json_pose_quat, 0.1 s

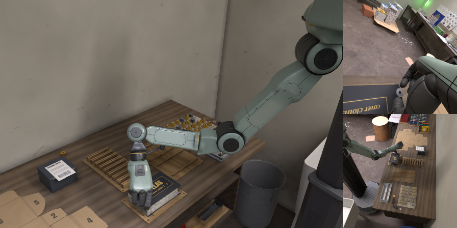R 313 499 53, 0 1 -100, -90 43 0, 15, tips 22 32 129, 23 80 131, 8 52 89, -13 49 80. Base. Camera -426 928 899, 71 -51 -48, -57 -82 3
{"arm": {"position": [0.313, 0.499, 0.053], "rotation": [0.004, -0.532, 0.847, 0.001], "gripper": 0.015, "thumb": [0.022, 0.032, 0.129], "index": [0.023, 0.080, 0.131], "middle": [0.008, 0.052, 0.089], "ring": [-0.013, 0.049, 0.080]}, "base": [0.000, 0.000, 0.000]}

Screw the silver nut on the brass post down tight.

{"arm": {"position": [0.311, 0.499, 0.052], "rotation": [-0.001, -0.646, 0.763, -0.001], "thumb": [0.023, 0.032, 0.129], "middle": [0.007, 0.053, 0.089]}}
